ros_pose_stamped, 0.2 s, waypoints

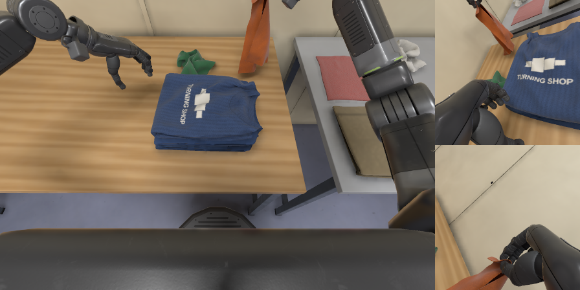R 709 -129 1103, 55 24 -80, 60 56 57, 0, tips 14 43 123, 21 55 125, 4 55 125, -13 50 122, -27 53 109. L 497 239 986, -1 -1 -100, -64 76 0, 69, tips 15 -5 125, 21 -89 125, 4 -89 125, -13 -89 122, -27 -89 109. Base. Head 0 60. Camera 76 1 1372, 46 0 -89, 0 -100 0
right_pose: {position: {x: 0.7088, y: -0.1286, z: 1.1030}, orientation: {x: 0.404, y: 0.860, z: 0.234, w: 0.208}}
right_gripper: {position: 0.0000}
right_thumb: {thumb_x: 0.0145, thumb_y: 0.0428, thumb_z: 0.1226}
right_index: {index_x: 0.0208, index_y: 0.0553, index_z: 0.1252}
right_middle: {middle_x: 0.0042, middle_y: 0.0546, middle_z: 0.1250}
right_ring: {ring_x: -0.0126, ring_y: 0.0504, ring_z: 0.1216}
right_little: {little_x: -0.0273, little_y: 0.0529, little_z: 0.1094}
left_pose: {position: {x: 0.4974, y: 0.2395, z: 0.9859}, orientation: {x: 0.343, y: -0.939, z: 0.002, w: 0.003}}
left_gripper: {position: 0.0693}
left_thumb: {thumb_x: 0.0150, thumb_y: -0.0047, thumb_z: 0.1245}
left_index: {index_x: 0.0213, index_y: -0.0889, index_z: 0.1251}
left_middle: {middle_x: 0.0036, middle_y: -0.0890, middle_z: 0.1251}
left_ring: {ring_x: -0.0130, ring_y: -0.0894, ring_z: 0.1220}
left_little: {little_x: -0.0271, little_y: -0.0893, little_z: 0.1091}
base: {forward: 0.0000, left: 0.0000, turn_left: 0.000}
head: {pan: 0.001, tilt: 1.051}

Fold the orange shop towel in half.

right_pose: {position: {x: 0.7085, y: -0.1259, z: 1.1445}, orientation: {x: 0.440, y: 0.829, z: 0.283, w: 0.197}}
right_thumb: {thumb_x: 0.0155, thumb_y: 0.0466, thumb_z: 0.1214}
right_index: {index_x: 0.0205, index_y: 0.0516, index_z: 0.1239}
right_middle: {middle_x: 0.0043, middle_y: 0.0539, middle_z: 0.1241}
right_ring: {ring_x: -0.0126, ring_y: 0.0501, ring_z: 0.1216}
right_little: {little_x: -0.0271, little_y: 0.0538, little_z: 0.1094}
left_pose: {position: {x: 0.4934, y: 0.2411, z: 0.9867}, orientation: {x: 0.343, y: -0.939, z: 0.002, w: 0.004}}
left_gripper: {position: 0.0698}
left_thumb: {thumb_x: 0.0151, thumb_y: -0.0046, thumb_z: 0.1245}
left_index: {index_x: 0.0213, index_y: -0.0891, index_z: 0.1251}
left_middle: {middle_x: 0.0036, middle_y: -0.0892, middle_z: 0.1251}
left_ring: {ring_x: -0.0130, ring_y: -0.0890, ring_z: 0.1220}
left_little: {little_x: -0.0271, little_y: -0.0913, little_z: 0.1085}
